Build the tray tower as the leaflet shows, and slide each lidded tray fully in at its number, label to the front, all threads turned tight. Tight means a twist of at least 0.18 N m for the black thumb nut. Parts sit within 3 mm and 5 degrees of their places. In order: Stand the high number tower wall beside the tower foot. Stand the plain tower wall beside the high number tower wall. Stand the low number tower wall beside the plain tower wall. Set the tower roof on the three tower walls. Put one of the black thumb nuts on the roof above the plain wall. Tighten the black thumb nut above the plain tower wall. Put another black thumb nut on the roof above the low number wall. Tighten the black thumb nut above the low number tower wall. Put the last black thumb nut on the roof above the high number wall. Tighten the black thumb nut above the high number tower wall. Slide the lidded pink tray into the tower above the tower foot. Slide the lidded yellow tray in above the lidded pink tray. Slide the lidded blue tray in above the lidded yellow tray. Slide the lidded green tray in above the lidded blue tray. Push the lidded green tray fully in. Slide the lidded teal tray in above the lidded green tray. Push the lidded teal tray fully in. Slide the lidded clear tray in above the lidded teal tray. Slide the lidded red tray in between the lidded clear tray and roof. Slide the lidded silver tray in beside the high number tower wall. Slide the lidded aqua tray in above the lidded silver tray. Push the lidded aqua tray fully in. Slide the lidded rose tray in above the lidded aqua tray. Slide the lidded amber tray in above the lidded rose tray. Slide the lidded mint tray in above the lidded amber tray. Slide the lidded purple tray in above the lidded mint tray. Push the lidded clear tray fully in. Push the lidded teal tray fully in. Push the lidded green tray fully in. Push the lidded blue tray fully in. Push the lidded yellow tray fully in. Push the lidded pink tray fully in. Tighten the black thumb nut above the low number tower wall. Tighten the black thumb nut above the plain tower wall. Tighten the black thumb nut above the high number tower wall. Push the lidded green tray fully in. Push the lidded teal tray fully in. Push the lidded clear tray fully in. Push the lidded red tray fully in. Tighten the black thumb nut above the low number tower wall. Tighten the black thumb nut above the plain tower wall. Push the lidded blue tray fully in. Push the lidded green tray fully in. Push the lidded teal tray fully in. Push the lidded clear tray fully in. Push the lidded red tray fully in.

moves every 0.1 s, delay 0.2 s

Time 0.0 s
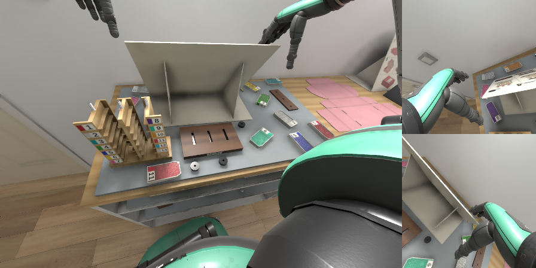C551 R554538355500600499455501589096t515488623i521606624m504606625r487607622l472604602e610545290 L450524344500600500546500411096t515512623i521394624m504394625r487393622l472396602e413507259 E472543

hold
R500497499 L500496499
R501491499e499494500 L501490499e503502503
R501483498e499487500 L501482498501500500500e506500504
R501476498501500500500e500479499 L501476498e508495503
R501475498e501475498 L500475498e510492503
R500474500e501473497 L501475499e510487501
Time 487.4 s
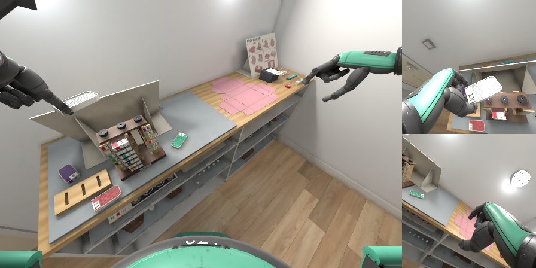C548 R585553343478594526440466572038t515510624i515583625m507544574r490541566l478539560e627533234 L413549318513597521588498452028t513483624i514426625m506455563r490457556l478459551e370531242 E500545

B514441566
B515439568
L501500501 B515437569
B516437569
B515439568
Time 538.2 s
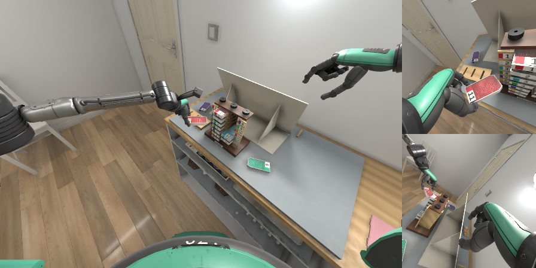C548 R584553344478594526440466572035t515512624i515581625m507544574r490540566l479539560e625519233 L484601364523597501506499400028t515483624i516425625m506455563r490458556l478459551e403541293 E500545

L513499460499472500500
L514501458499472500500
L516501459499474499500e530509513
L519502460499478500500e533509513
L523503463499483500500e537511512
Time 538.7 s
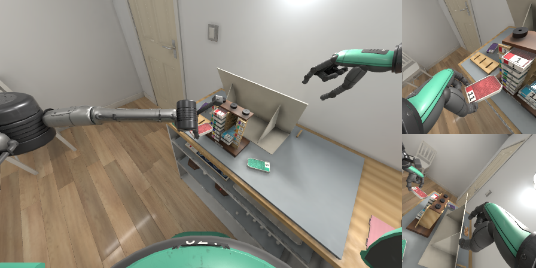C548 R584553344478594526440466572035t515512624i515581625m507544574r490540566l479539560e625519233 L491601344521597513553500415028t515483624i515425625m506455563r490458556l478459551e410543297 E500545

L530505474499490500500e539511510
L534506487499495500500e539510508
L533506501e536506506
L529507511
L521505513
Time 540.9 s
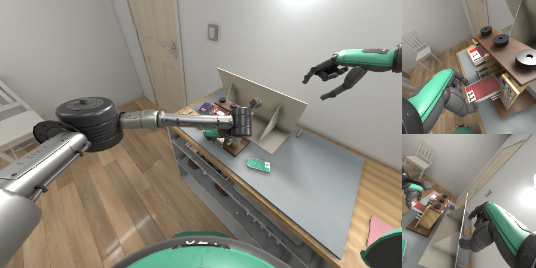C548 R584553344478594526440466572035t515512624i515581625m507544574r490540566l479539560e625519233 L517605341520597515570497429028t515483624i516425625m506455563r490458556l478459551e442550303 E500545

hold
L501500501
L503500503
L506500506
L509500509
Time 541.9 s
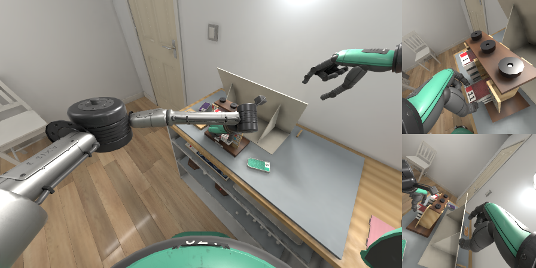C548 R584553344478594526440466572035t515512624i515581625m507544574r490540566l479539560e625519233 L522605346520597515570497429027t515482624i515425625m506455563r490457556l478459551e448550303 E500545

hold
Lt501501500i501498500
Lt500502500i500498500
Lt500505500i500494500m500501502r500501501l500501501
Lt500505500i500494500m500501505r500500503l501502503
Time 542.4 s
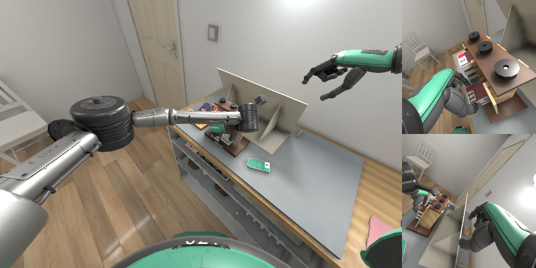C548 R584553344478594526440466572035t515512624i515581625m507544574r490540566l479539560e625520233 L523606347520597515570497429031t515485624i515423625m506455563r490457556l478459551e449549303 E500545

Lm500502507r500502506l500502505
Lm500501507r500501503
Lm500500506r500503504l500500502
Lr500502504l500499503
hold
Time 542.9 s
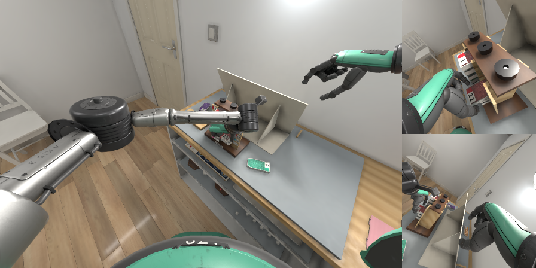C548 R584553344478594526440466572035t515512624i515581625m507544574r490540566l479539560e625520233 L523606347520597515570497429038t515490624i515417625m506457570r490459561l478461555e448549303 E500545

Lm500500501
L499499499t500499500r500499501l501500501
L497501496r500499501
L493502493
L490504489l500501501
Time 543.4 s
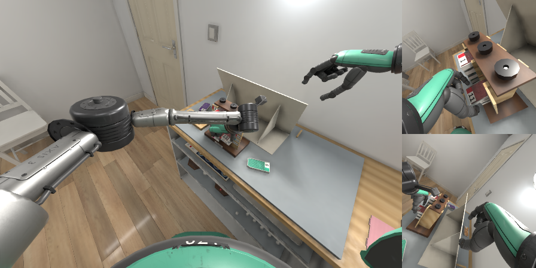C548 R584553344478594526440466572035t515512624i515581625m507544574r490540566l479539560e625519233 L522606346520597515570497429039t515490624i515417625m506456574r490461565l478460558e448549303 E500545

L491505486
L500504483501500501500
L509503484502500502500
L514502490
L514501499501500501500
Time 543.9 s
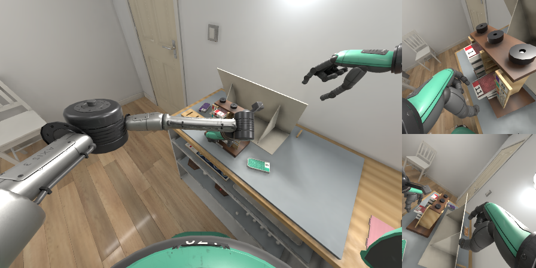C548 R584553344478594526440466572035t515512624i515581625m507544574r490540566l479539560e626520233 L520608339519597516570498429038t515490624i515417625m506456574r490460566l478461559e447551303 E500545

L512499506
L511497509
L510496510
L508496509
L506498505
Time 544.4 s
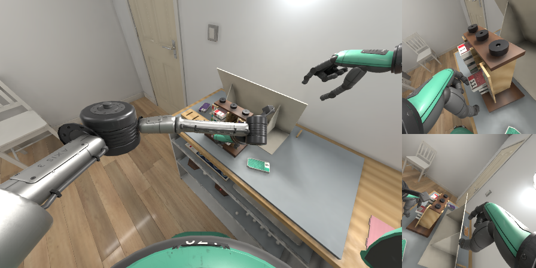C548 R584553344478594526440466572035t515512624i515581625m507544574r490540566l479539560e625519233 L527608341518597517570500429038t515490624i515417625m506456574r490460566l478461559e454551302 E500545

L503499502
L500499499
L497499498
L496500497
L495500495e494497502
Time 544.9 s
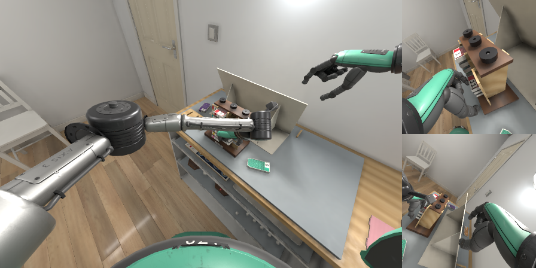C548 R584553344478594526440466572035t515512624i515581625m507544574r490540566l479539560e625520233 L529607342518597517570500429038t515490624i515417625m506456574r490460566l478461559e455551302 E500545

L490497490
L486493487
L486491487
L488492489
hold
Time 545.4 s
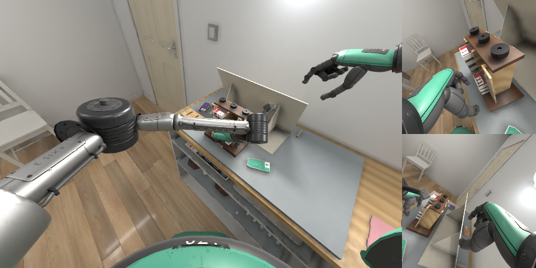C548 R584553344478594526440466572035t515512624i515581625m507544574r490540566l479539560e625519233 L525605338518597518570500429038t515490624i515417625m506456574r490460566l478461559e450550303 E500545

hold
L500500500
hold
L499499500
L495497500500502501500
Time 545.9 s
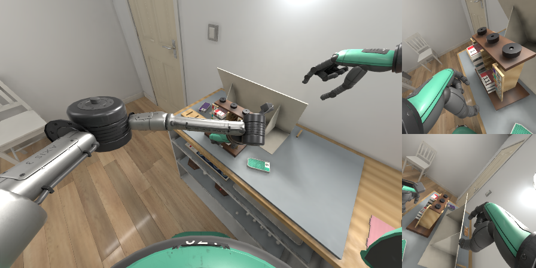C548 R584553344478594526440466572035t515512624i515581625m507544574r490540566l479539560e625519233 L522603335518597518570500429038t515490624i515417625m506456574r490460566l478461559e447550303 E500545

L488494500500505502500
L478489502501509503500
L469484503501512503500e462483501
L461479503501515504500e451480497
L456477503502517505500e447478492
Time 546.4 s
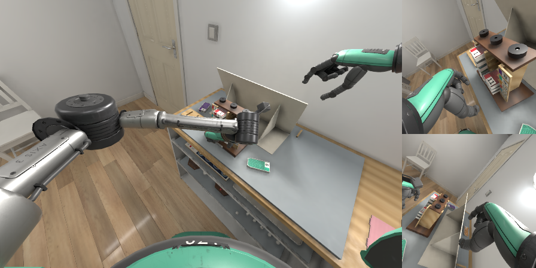C548 R584553344478594526440466572035t515512624i515581625m507544574r490540566l479539560e625519233 L516601336517597517565502424038t515490624i515417625m506456574r490460566l478461559e440548304 E500545

L454476504502518505500e442479485
L453477503502518505500e443480479
L453477503503518505500e442482472
L453479503503518504500e442486464
L453477504503518504500
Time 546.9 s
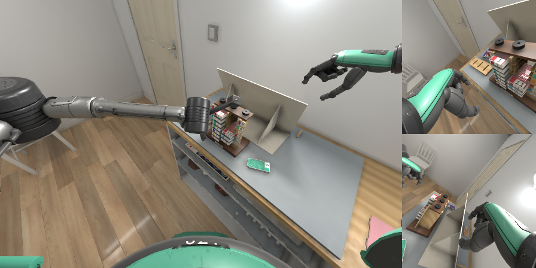C548 R584553344478594526440466572035t515512624i515581625m507544574r490540566l479539560e625520233 L493589338514598516538510408038t515490624i515417625m506456574r490460566l478461559e412536298 E500545

L453478504504517504500
L453479503504517504500
L453479503504518503500
L454480504504517503500
L456481504504516503500
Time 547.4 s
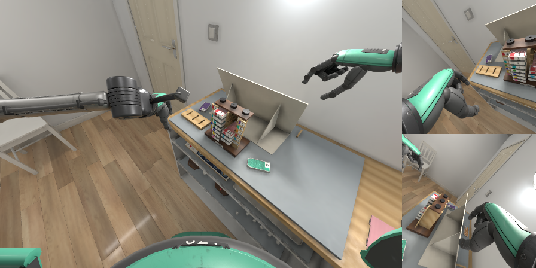C548 R584553344478594526440466572035t515512624i515581625m507544574r490540566l479539560e625519233 L466576340512598518501518402038t515490624i515417625m506456574r490460566l478461559e379531268 E500545

L459482503504515502500
L461483503504515502500
L464484503504514502500
L465485503504513501500
L466485503503513501500
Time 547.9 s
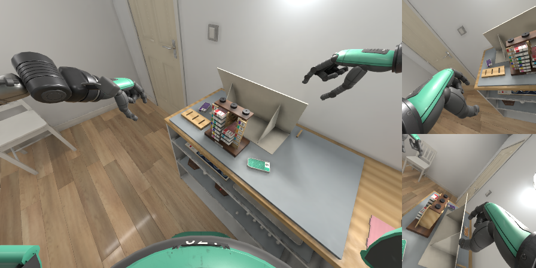C548 R584553344478594526440466572035t515512624i515581625m507544574r490540566l479539560e625519233 L445567341514597522474525407038t515490624i515417625m506456574r490460566l478461559e372532248 E500545

L467486503503513501500
L467486503504513501500
L467486502504512501500
L469487502503512500500
L473488502503511500500
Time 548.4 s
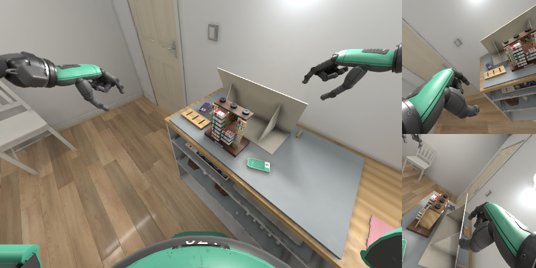C548 R584553344478594526440466572035t515512624i515581625m507544574r490540566l479539560e625519233 L425558343518595525451531418038t515490624i515417625m506456574r490460566l478461559e370533236 E500545

L480491501502508500500
L487494501501505500500
hold
L499499500
hold
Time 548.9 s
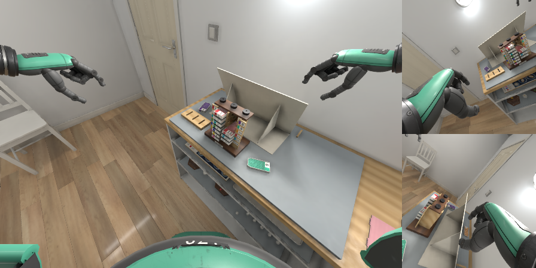C548 R584553344478594526440466572035t515512624i515581625m507544574r490540566l479539560e625519233 L414553344522594526440534428038t515490624i515417625m506456574r490460566l478461559e370533236 E500545

hold
B500501498
B501503492
B502507483
B502510474
B503514465
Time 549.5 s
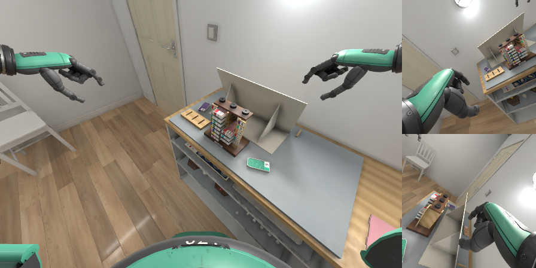C548 R584553344478594526440466572035t515512624i515581625m507544574r490540566l479539560e625519233 L414553344522594526440534428038t515490624i515417625m506456574r490460566l478461559e369533236 E500545

B505517457
B506520450
B506522443
B507524436
B508527431
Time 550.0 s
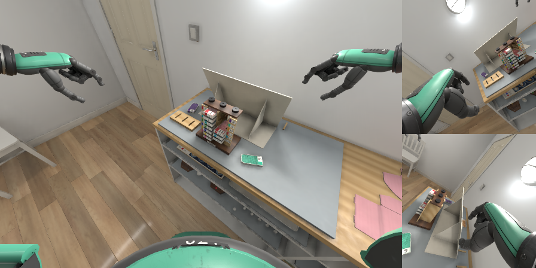C548 R584553344478594526440466572035t515512624i515581625m507544574r490540566l479539560e625519233 L414553344522594526440534428038t515490624i515417625m506456574r490460566l478461559e370533236 E500545

B509529427
B509530423
B510531420
B510531418
B510531417
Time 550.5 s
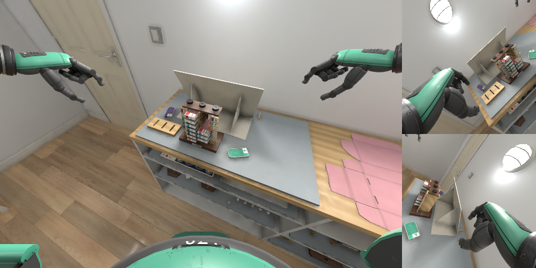C548 R584553344478594526440466572035t515512624i515581625m507544574r490540566l479539560e625519233 L414553344522594526440534428038t515490624i515417625m506456574r490460566l478461559e370533236 E500545

B510531418
B509531419
B509531421
B509529425
B508527430
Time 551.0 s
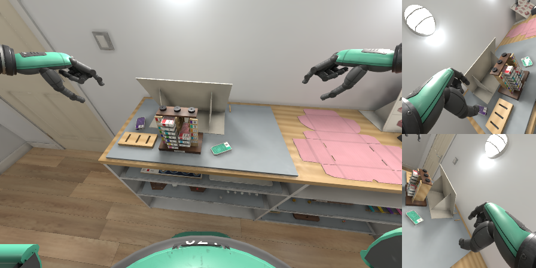C548 R584553344478594526440466572035t515512624i515581625m507544574r490540566l479539560e625519233 L414553344522594526440534428038t515490624i515417625m506456574r490460566l478461559e370533236 E500545

B507525435
B507523440
B506521447
B505518455
B504515463
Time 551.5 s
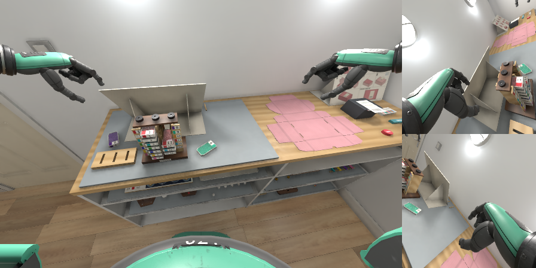C548 R584553344478594526440466572035t515512624i515581625m507544574r490540566l479539560e626519233 L414553344522594526440534428038t515490624i515417625m506456574r490460566l478461559e370533236 E500545

B503511471
B502508479
B501504488
B500502495
B497502493
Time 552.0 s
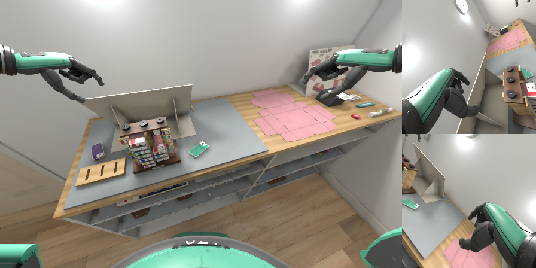C548 R584553344478594526440466572035t515512624i515581625m507544574r490540566l479539560e626519233 L414553344522594526440534428038t515490624i515417625m506456574r490460566l478461559e370533236 E500545

B495504485
B492506475
B490508467
B487511459
B485513451
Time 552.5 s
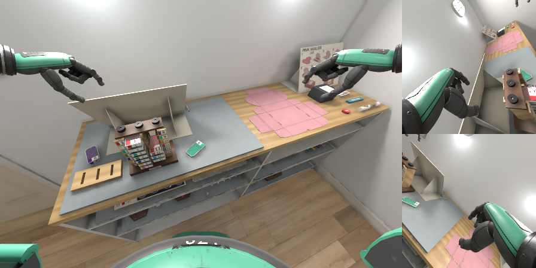C548 R584553344478594526440466572035t515512624i515581625m507544574r490540566l479539560e625519232 L414553344522594526440534428038t515490624i515417625m506456574r490460566l478461559e369533236 E500545

B483515444
B482516437
B481518432
B479519427
B478520424
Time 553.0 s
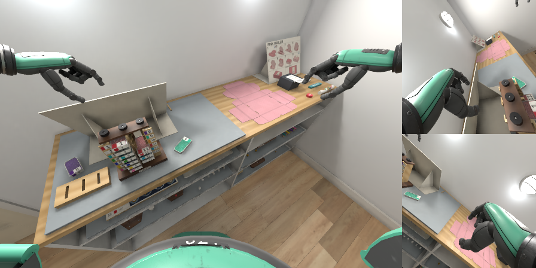C548 R584553344478594526440466572035t515512624i515581625m507544574r490540566l479539560e625519233 L414553344522594526440534428038t515490624i515417625m506456574r490460566l478461559e370533236 E500545

B477521421
B476522419
B476522417
B476522417
B476522418
